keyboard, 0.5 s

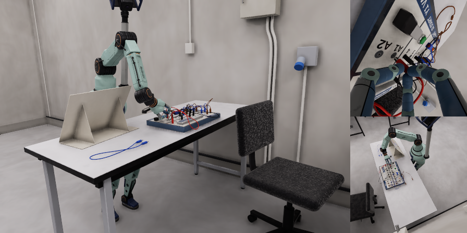R -65 338 1525, 45 56 70, 27 -83 49, 5, tips 0 -17 146, 7 2 143, -7 2 142. Base. Camera 1174, -1 23 97, 100 3 0

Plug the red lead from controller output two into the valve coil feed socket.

> d6 w1 x5
